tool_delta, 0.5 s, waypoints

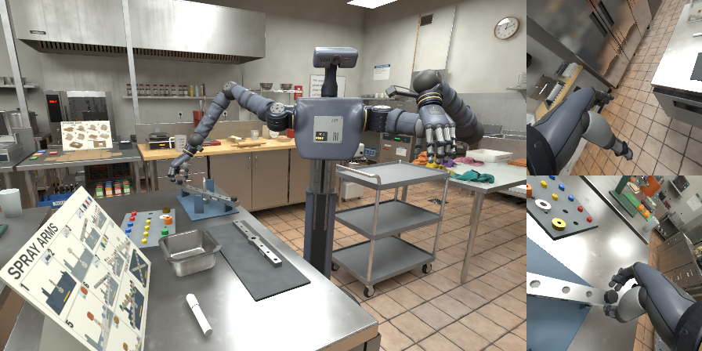R -423 403 1402, 0 100 1, -84 0 -54, 33, tips 15 23 125, 24 71 125, 6 71 126, -10 40 66, -21 39 59. L 446 146 775, 0 100 0, 16 0 99, 96, tips 15 12 123, 21 -106 124, 4 -106 125, -13 -107 122, -28 -104 102. Base. Camera 1392, 0 26 97, 100 -1 0

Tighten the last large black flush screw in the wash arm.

R501498500499501391501t499499500i500500500m500501500r500500500l500501499 L501500501500500500500 B500500500
